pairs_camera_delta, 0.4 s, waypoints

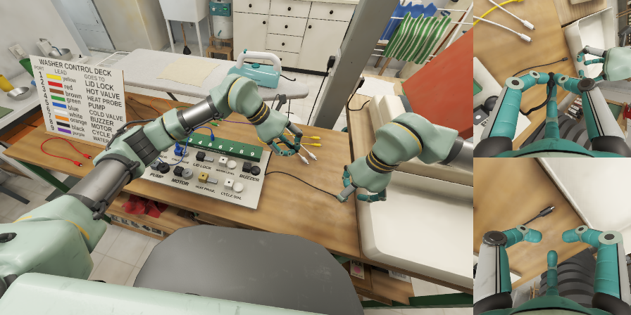R 331 108 561, 0 63 78, 1 78 -63, 36, tips 0 -26 133, 23 13 133, -22 13 133. L 169 -30 575, 69 52 50, 71 -37 -60, 7, tips 0 10 146, 12 -7 144, -9 -6 146. Base. Camera 1408, 0 -63 -78

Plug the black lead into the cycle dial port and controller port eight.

R: position x=+9 y=+17 z=+52 rotation rx=-0.1 ry=+16.2 rz=+20.5 grip=+1 thumb thumb_x=+0 thumb_y=+0 thumb_z=+0 index index_x=-1 index_y=-1 index_z=+0 middle middle_x=+1 middle_y=-1 middle_z=+0 | L: position x=+0 y=-1 z=+0 rotation rx=+0.1 ry=-0.2 rz=+0.0 grip=+12 thumb thumb_x=+0 thumb_y=-25 thumb_z=-16 index index_x=-24 index_y=+16 index_z=-19 middle middle_x=+26 middle_y=+21 middle_z=-24 | base forward=-1 left=+0 turn_left=+0.0
